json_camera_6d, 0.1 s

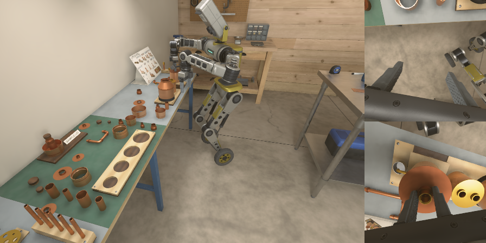R -66 -466 1630, 2 82 57, 25 55 -80, 28. L 23 -221 1208, 2 83 56, 51 -49 71, 85. Base. Camera 720, -2 -82 -57
{"right": {"position": [-0.066, -0.466, 1.630], "rotation": [0.968, -0.158, 0.193, 0.249, 0.547, -0.799], "gripper": 0.028}, "left": {"position": [0.023, -0.221, 1.208], "rotation": [-0.861, -0.275, 0.427, 0.508, -0.491, 0.708], "gripper": 0.085}, "base": [0.000, 0.000, 0.000]}

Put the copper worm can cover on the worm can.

{"right": {"position": [-0.066, -0.464, 1.632], "rotation": [0.968, -0.158, 0.194, 0.250, 0.547, -0.799], "gripper": 0.013}, "left": {"position": [0.024, -0.221, 1.208], "rotation": [-0.861, -0.275, 0.427, 0.508, -0.491, 0.708], "gripper": 0.085}, "base": [0.000, 0.000, 0.000]}
